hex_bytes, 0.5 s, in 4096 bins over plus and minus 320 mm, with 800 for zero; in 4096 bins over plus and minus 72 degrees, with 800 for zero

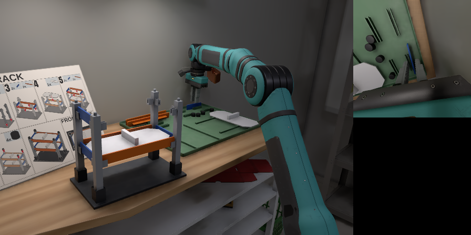R 103 396 1423, -3 100 3, -62 -5 79, 18. Camera 446, 1 33 95, 100 -4 0

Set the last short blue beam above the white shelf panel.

80A7F783E800800800D72
